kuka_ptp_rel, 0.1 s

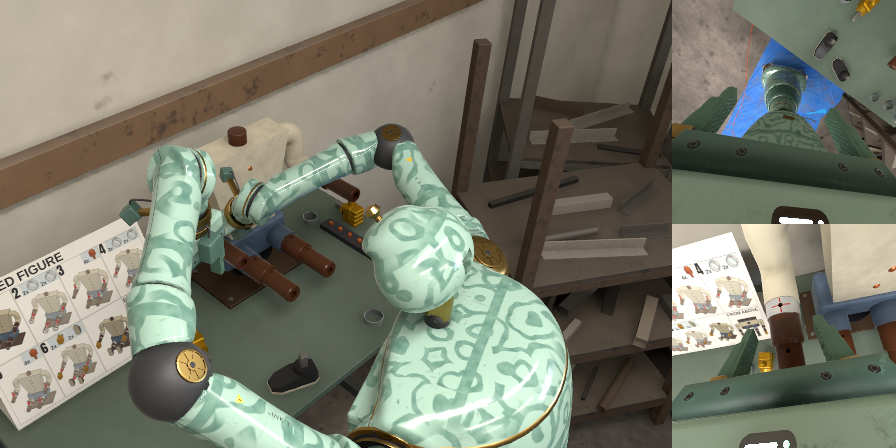R joints 118 43 -118 101 81 -79 -71, 613 -281 298, 66 -23 -71, -32 -95 1, 69. L joints 139 21 -96 83 -97 131 -162, 404 83 512, 0 0 -100, 0 -100 0, 110. Torso joints 392. Base. Camera -101 740 1268, 31 -73 -61, -91 -41 2

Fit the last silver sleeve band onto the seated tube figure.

R: PTP_REL {A1 0.41, A2 0.60, A3 0.09, A4 0.49, A5 0.75, A6 -0.02, A7 -1.03}
L: PTP_REL {A1 -0.02, A2 -0.03, A3 -0.03, A4 -0.06, A5 -0.01, A6 0.00, A7 -0.04}
